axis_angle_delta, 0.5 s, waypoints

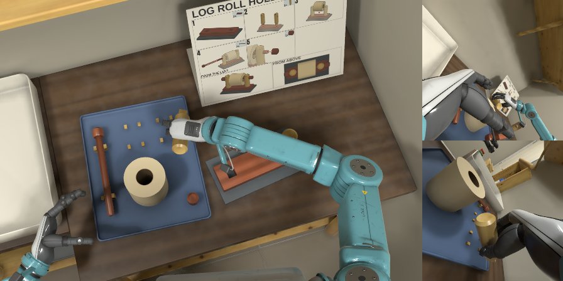R 568 -42 94, 41 5 -91, 37 90 21, 32, tips 17 23 127, 22 69 127, 4 71 128. L 391 232 188, 3 -98 17, -100 -2 9, 96, tips 15 12 123, 21 -106 124, 4 -106 125. Base. Camera 78 26 1370, 33 -10 -94, -28 -96 0

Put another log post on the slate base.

right position: -5.1 -4.0 1.9; rotation: 0.57 0.61 -0.55 33.1; gripper: 1.7; thumb: 0.1 3.0 -0.8; index: -0.1 -1.6 -0.4; middle: 0.1 -1.3 -0.4
left position: 0.0 0.0 0.0
